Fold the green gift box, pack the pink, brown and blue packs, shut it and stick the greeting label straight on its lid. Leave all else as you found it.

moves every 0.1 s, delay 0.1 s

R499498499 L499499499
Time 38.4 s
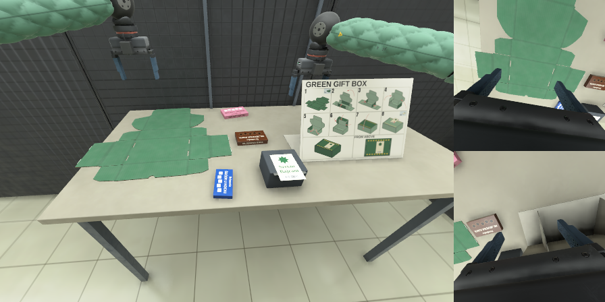C539 R583560418500600500600500508110e662523321 L421544414500600500600500508110e350508311

R500497499 L499497499
R500493499e495496506 L500493499e505497506
R500487499e495490506 L500487498e504491506
R499480498e495484506 L500481498e504485506
R499477498e495481506 L499477498e505483506
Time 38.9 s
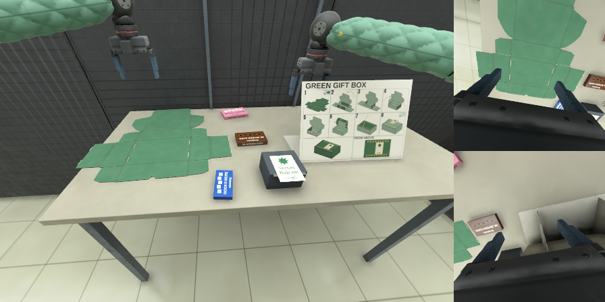C539 R583560418500600500600500508110e662523321 L421544414500600500600500508110e350508311

R499473499e494480506 L499473499e506482507
R499474499e494481507 L499474499e506482507
R499477499e495482507 L500478499e505483507
R499477499e495480506 L500477499e505481506
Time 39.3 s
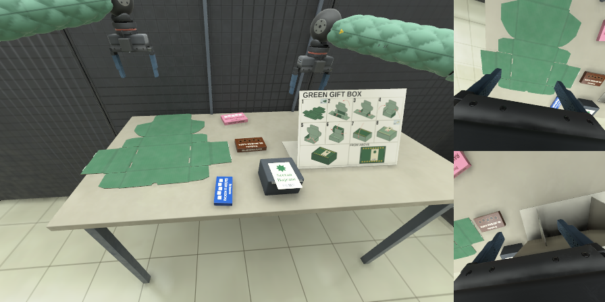C539 R583558418500600500600500508110e662523321 L421542414500600500600500508110e350507311

R500478499e495481506 L499478499e505482506
R500479498e495482506 L499479498e504483506
R499478498e495481506 L499479498e504483507
R499477499e495480507 L499478499e505482507
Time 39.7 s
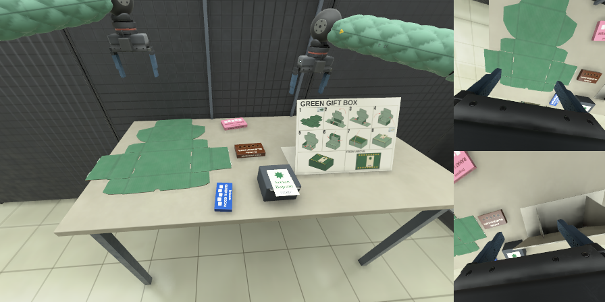C539 R583559418500600500600500508110e662523321 L421542414500600500600500508110e350507311

R499476499e494479507 L499477499e505480507
R499476499e495479506 L500477499e505480507
R499475498e495479506 L500476498e505480507
R500474499e494478506 L499474499e505480507
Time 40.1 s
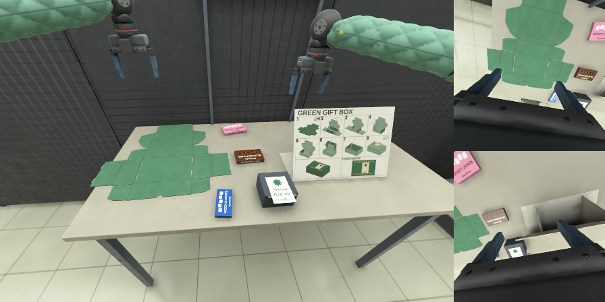C539 R582559418500600500600500508110e662523321 L421543414500600500600500508110e350508311

R500476499e494479507 L499476499e505480506
R499476499e494480507 L499477499e505481507
R499476498e494479507 L499477498e505480507
R499476498e494479507 L499476498e505480507
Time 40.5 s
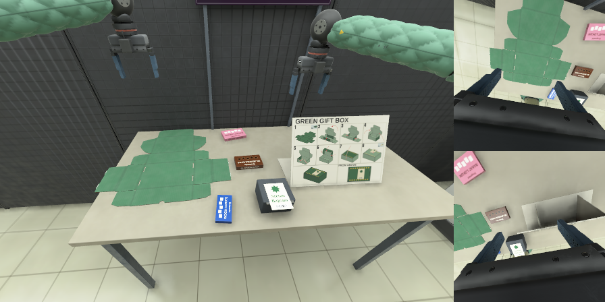C539 R583559418500600500600500508110e662523321 L421542414500600500600500508110e350507310

R499478498e495480507 L499478498e505481507
R499483499e495481507 L500483499e505483507
R499488499e495487507 L500489499e505489507
hold
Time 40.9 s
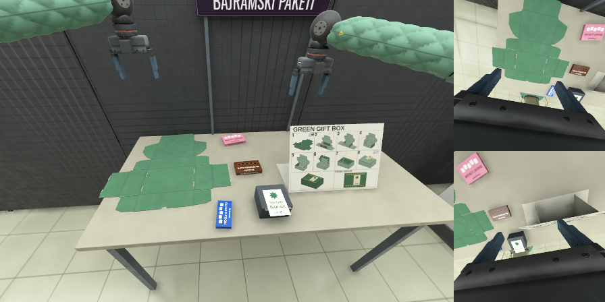C539 R583560418500600500600500508110e663523321 L421543414500600500600500508110e350508310

L499498499
L499498499
hold
hold
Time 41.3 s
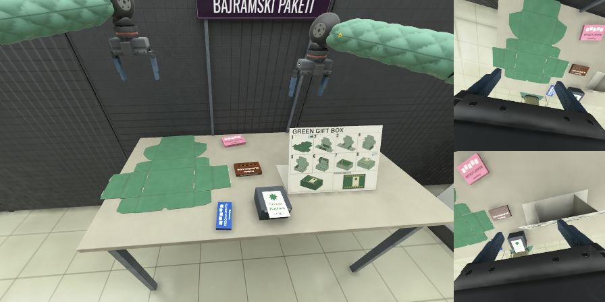C539 R582561418500600500600500508110e663524321 L421544414500600500600500508110e350508310

R500497498
B497503501
B492509502
B485516503
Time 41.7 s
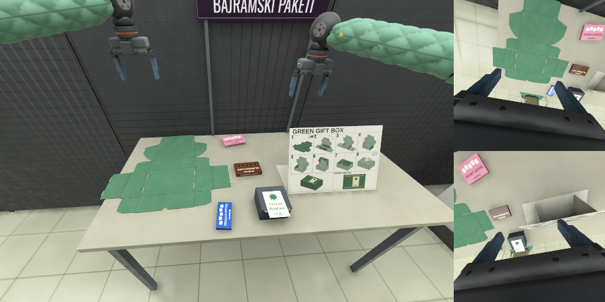C539 R583561418500600500600500508110e662524320 L421544414500600500600500508110e349508310

B480522504
B474528506
B469533507
B464538508
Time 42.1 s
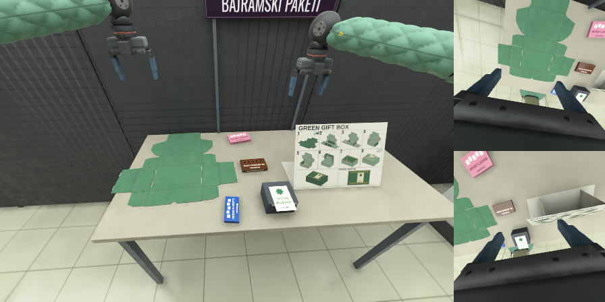C539 R582560417500600500600500508110e662523320 L421544413500600500600500508110e348508308

B460542509
B456546510
B453550511
B452551511
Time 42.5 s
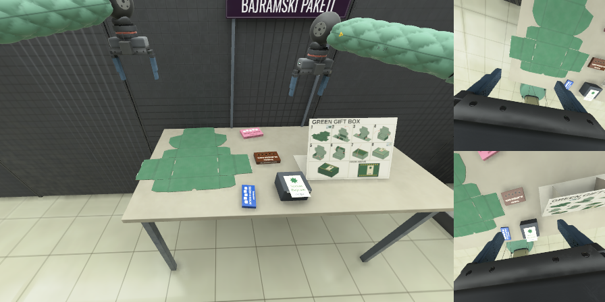C539 R582561417500600500600500508110e662523320 L421544413500600500600500508110e349508309

B450553511
B450552511
B449553512
B453550511
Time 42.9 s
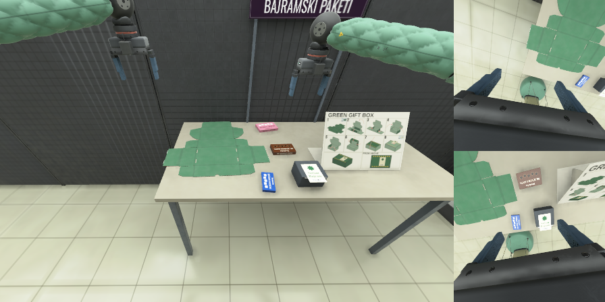C539 R583561418500600500600500508110e663524320 L421544414500600500600500508110e349508310

B454549511
B456546510
B460542509
B465537508
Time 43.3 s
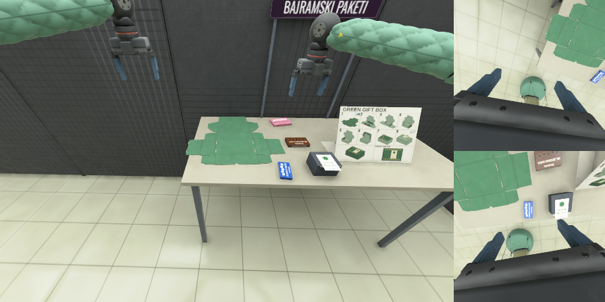C539 R583561418500600500600500508110e663524321 L421544414500600500600500508110e350508311

B469534507
B475528506
B480522505
B486514503
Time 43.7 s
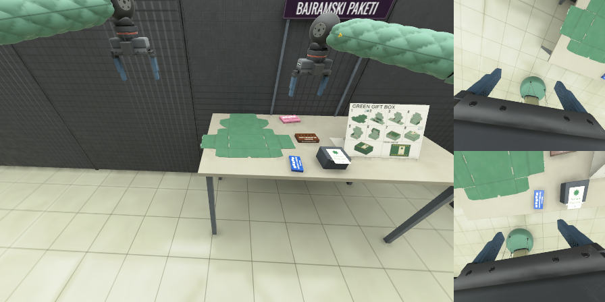C539 R583560418500600500600500508110e663524322 L422544414500600500600500508110e350508311

B491508502
hold
hold
hold
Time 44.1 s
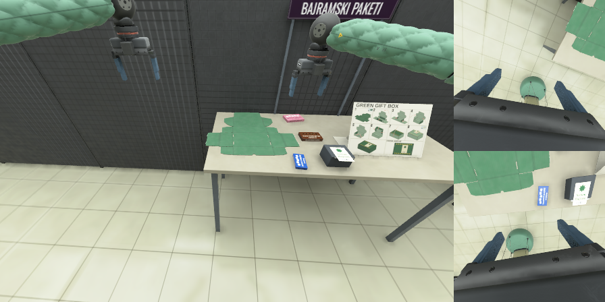C539 R583560419500600500600500508110e663524321 L422544414500600500600500508110e351508311

hold
hold
R498497497 L498498497
R498498498
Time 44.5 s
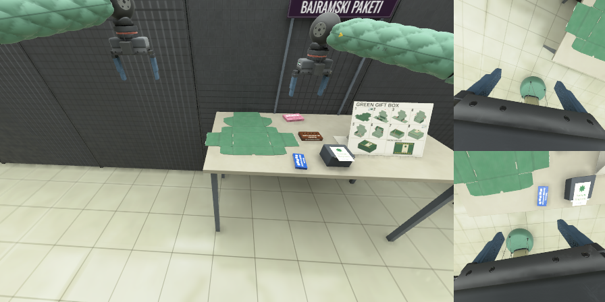C539 R583561418500600500600500508110e663524320 L421544414500600500600500508110e349508310

R497500499500501501500
R494501499499502503500
R490502499499503505500
R486503498498503507500
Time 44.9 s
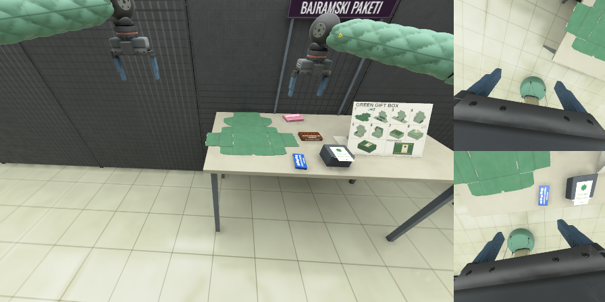C539 R582561418498600499600502507110e663524321 L421544414500600500600500508110e350508310

R483504497498504509500
R480503497497506511500e494508509
R478503497496507512500e494508509
R474504498495509514500e493509510
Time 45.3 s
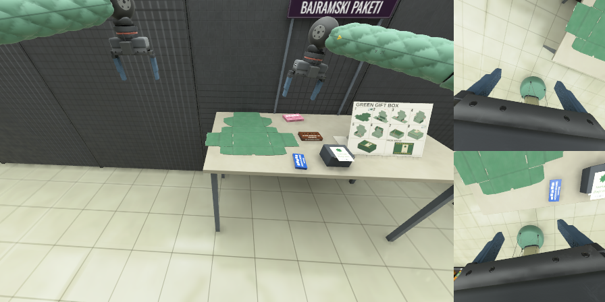C539 R576563417488599497599512501110e663527321 L421544414500600500600500508110e349508310

R471503498494510516500e494510509
R469501498493511517500
R467498498491512518500
R466496498489514520500
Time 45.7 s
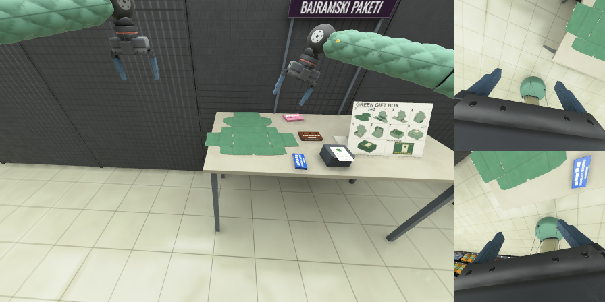C539 R564565417464593492592535484110e662530323 L421544414500600500600500508110e350508310

R466493499488515521500e494516510
R466490501486517522500e495515508
R468487503483518523500
R470484506481519524500
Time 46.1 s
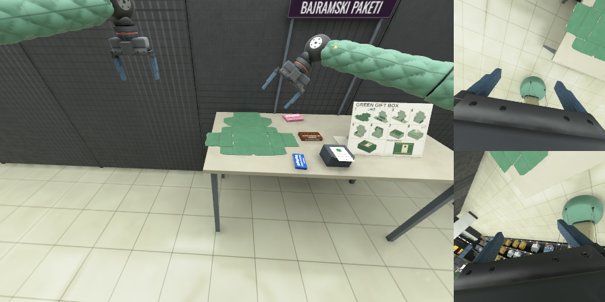C539 R549563417436576487572554457110e662536324 L421544414500600500600500508110e349508310

R472480510478520525500
R476478514475520524500e494521508
R481477517472520525500e494521508
R486476522470520526500e493523509
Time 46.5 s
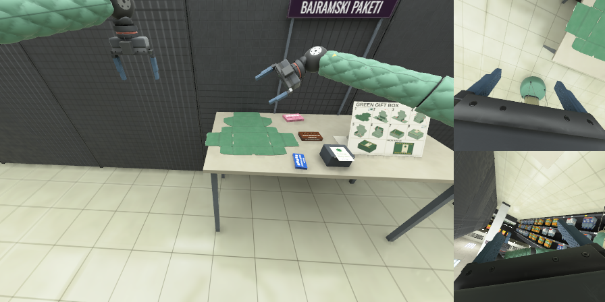C539 R538555422411545490536553424110e662544325 L421544414500600500600500508110e349508310

R493477527468520526500e494525508
R500479531466520526500e495527505
R506481537463520527500e494526506
R513483542460520529500e493524507
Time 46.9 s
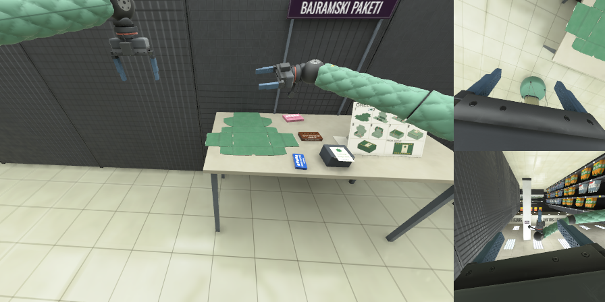C539 R534547433400508505496516401110e662553326 L421545414500600500600500508110e349508310

R519488547457520530500
R526491552455519531500
R531498556452519533500
R535504555452519534500
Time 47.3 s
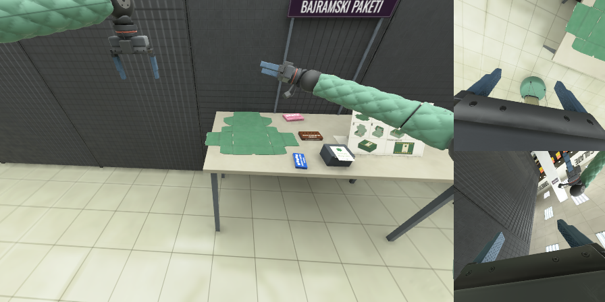C539 R542541453409481537476450417110e662560326 L421543414500600500600500508110e350508310

R536511553451518535500
R536518547453516535500
R534524540454516534500
R535532535454516535500
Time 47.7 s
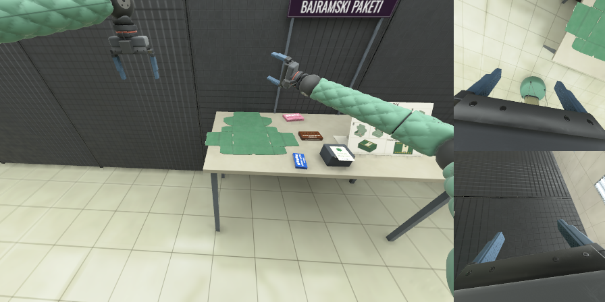C539 R557546476433481572501403475110e659567327 L421543414500600500600500508110e350508310

R533537528456516535500
R532545523455516536500e486513510
R529545516457516535500e486509511
R529547511457517535500e485511511
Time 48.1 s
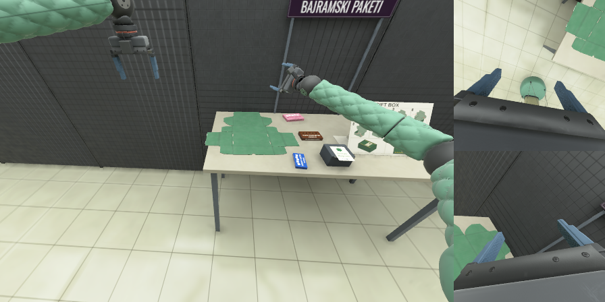C539 R571563489455508589550420532110e657573329 L421544414500600500600500508110e349508310

R525548504459515533500e485512511
R522545500460514533500e484512511
R518540495463513531500e483513512
R514537490464512529500e483514511
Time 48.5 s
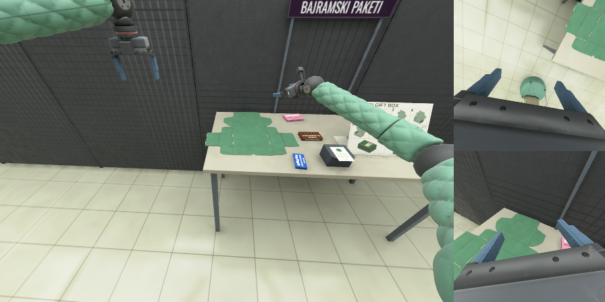C539 R583584492462542583586482548110e654577331 L421544414500600500600500508110e349508310

R509530486466510527500e483513511
R504525483468507526500e482514512
R501521481470505525500
R499515480471504524500
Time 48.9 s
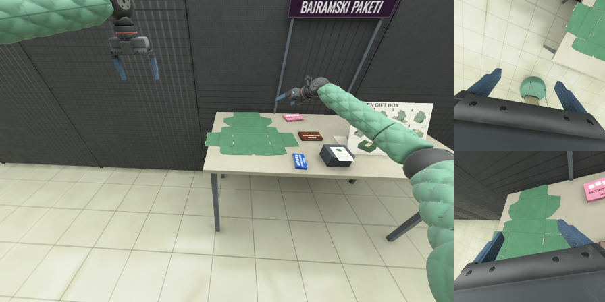C539 R587598487451562562587540529110e650582332 L421544414500600500600500508110e349508310

R497511479473503522500
R497506479475502521500
R497502479477501519500
R498500480479499518500
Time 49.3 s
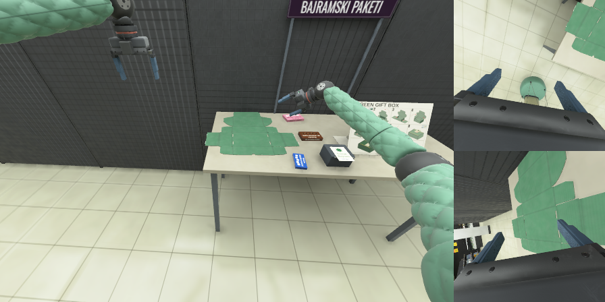C539 R587604479432562539568573502110e648586333 L421544414500600500600500508110e349508310

R498498482482498517500
R498496483483498516500
R499494484485498514500
R500494485487498512500
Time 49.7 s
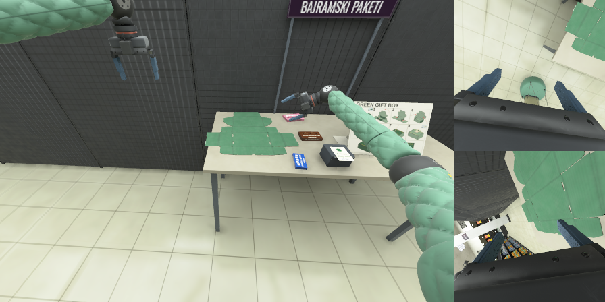C539 R586604472417552521548585480110e645589334 L421544414500600500600500508110e349508310

R500494487489498510500
R500494489491498509500
R501494492493498507500
R501495493495498505500
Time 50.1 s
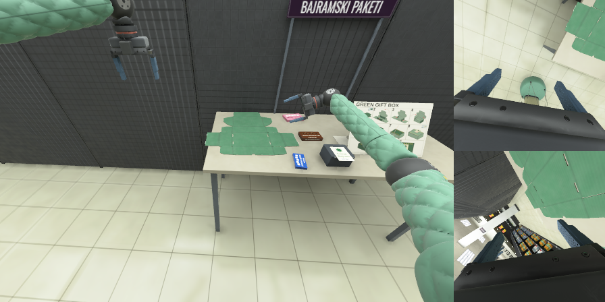C539 R587602467409541511535587466110e644592334 L421544414500600500600500508110e349508310

R500496495496498503500
R499498496498499502500
hold
R499498498
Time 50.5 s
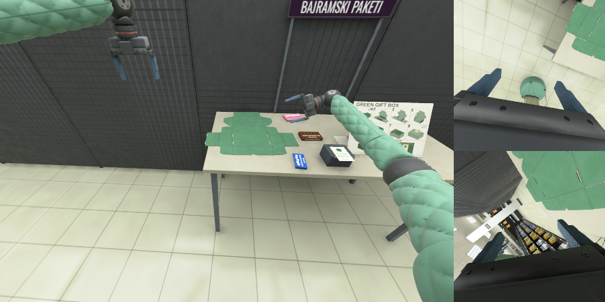C539 R587601465407536506531587462110e643593334 L421544414500600500600500508110e349508310

hold
hold
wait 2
R498497498
R497496497
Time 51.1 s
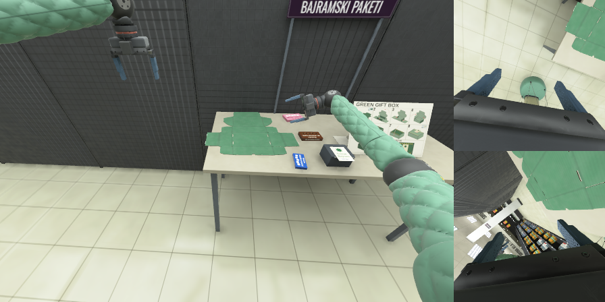C539 R587601465407536506531587462110e643593334 L421544414500600500600500508110e349508310

hold
hold
hold
L498511499504511499480
L500524501509521498461
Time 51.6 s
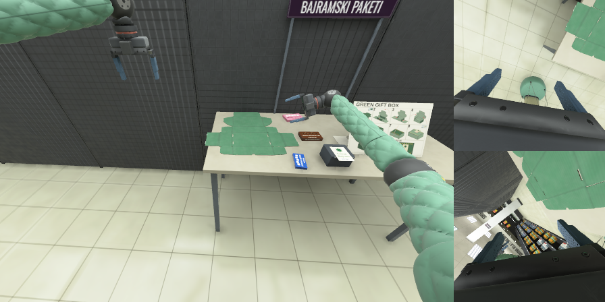C539 R587601464407536506531587462110e644593334 L421544414500600500600500508110e349508310

L508529509513526498500
L521526519514525500460e505517513
L535524527515523502474e517511523
L546523531515522504479e525511530
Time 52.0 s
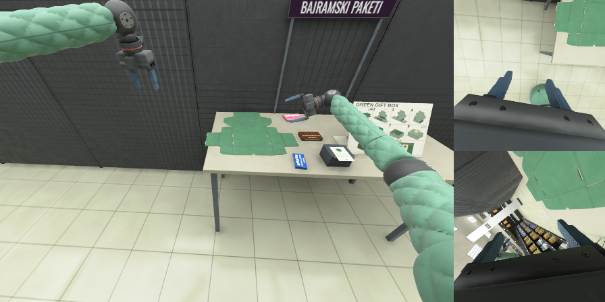C539 R587601465407536506531587462110e644593334 L426555418504599515597500475060e346515310

L551524532515520505500e530511533
L553523531515518506487
L552523528515516506500
L551523526514514507489e538511534
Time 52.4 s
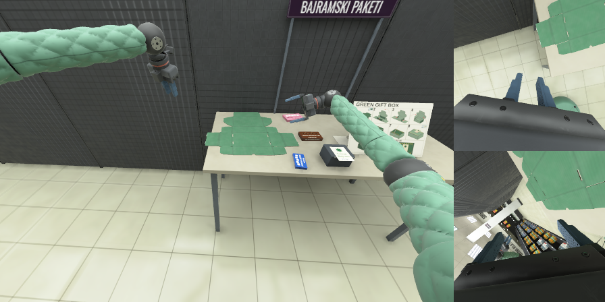C539 R587601464407536506531587462110e643593334 L446566432504594534585515449026e355518320

L551526523513513508500e540510533
L553527521512513508492e543511533
L552529518512512508500e543514531
L551530516512512508495e544515530
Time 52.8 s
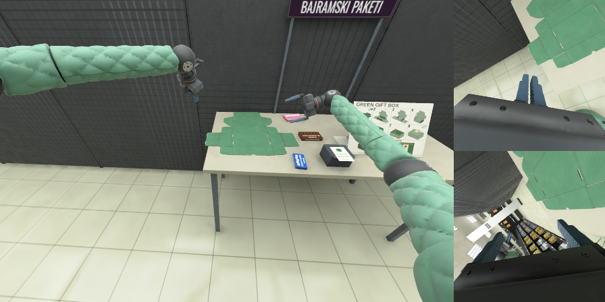C539 R587601464407536506531587462110e643593334 L468577443502586550570535437004e370521332

L552532514511512509500e546517529
L551534512511511510500e550518529
L549536508510511510500e549520526
L549536505510511510500e549521524
